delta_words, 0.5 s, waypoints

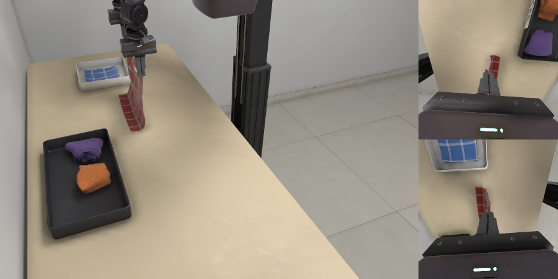R -332 544 1407, 1 100 -3, 93 0 37, 2. L -236 559 1146, -1 100 3, -93 0 -37, 2. Base. Camera 803, 0 60 80, 100 0 0

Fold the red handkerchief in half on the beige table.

R right 38 down 43 away 17 tipaway 0 open 1 L right 36 down 43 away 16 tipaway 0 open 1 B500500500
